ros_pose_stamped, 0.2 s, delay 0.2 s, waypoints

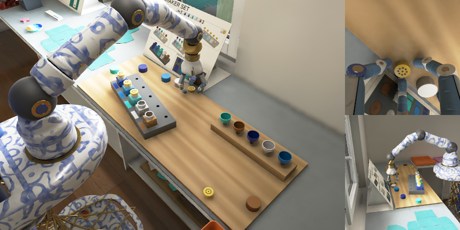R 648 17 31, 1 0 -100, -32 95 0, 46, tips 0 -31 147, 27 15 146, -27 15 146. Base. Camera -40 -661 798, 47 55 -69, 75 -66 -2
pose: {position: {x: 0.6483, y: 0.0168, z: 0.0312}, orientation: {x: -0.164, y: 0.986, z: 0.001, w: 0.006}}
gripper: {position: 0.0458}
thumb: {thumb_x: 0.0000, thumb_y: -0.0310, thumb_z: 0.1465}
index: {index_x: 0.0268, index_y: 0.0154, index_z: 0.1463}
middle: {middle_x: -0.0266, middle_y: 0.0152, middle_z: 0.1464}
base: {forward: 0.0000, left: 0.0000, turn_left: 0.000}

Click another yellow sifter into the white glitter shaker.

pose: {position: {x: 0.6489, y: 0.0172, z: 0.0313}, orientation: {x: -0.160, y: 0.987, z: 0.003, w: 0.004}}
gripper: {position: 0.0291}
thumb: {thumb_x: 0.0000, thumb_y: -0.0208, thumb_z: 0.1465}
index: {index_x: 0.0182, index_y: 0.0103, index_z: 0.1462}
middle: {middle_x: -0.0181, middle_y: 0.0102, middle_z: 0.1464}
base: {forward: -0.0003, left: -0.0005, turn_left: 0.000}
